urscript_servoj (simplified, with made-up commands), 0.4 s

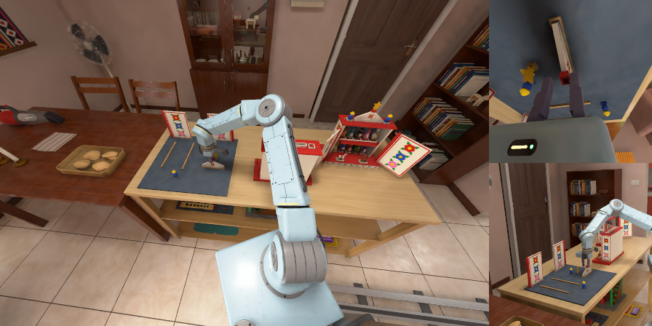R joints 17 60 55 91 -75 70 -29, 609 140 77, 0 0 -100, -90 43 0, 27. Torso joints 525. Base. Head -19 49. Camera 14 159 710, 62 -21 -76, -32 -95 0
servoj([0.2990, 1.0559, 0.9522, 1.5945, -1.3093, 1.2149, -0.5082])
rq_move(160)
set_torso([0.525])
set_base([0.000, 0.000, 0.0000])
set_head([-0.3307, 0.8566])

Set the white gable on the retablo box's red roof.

servoj([0.2976, 1.0660, 0.9460, 1.5913, -1.3148, 1.2017, -0.5022])
set_base([0.000, 0.000, -0.0001])
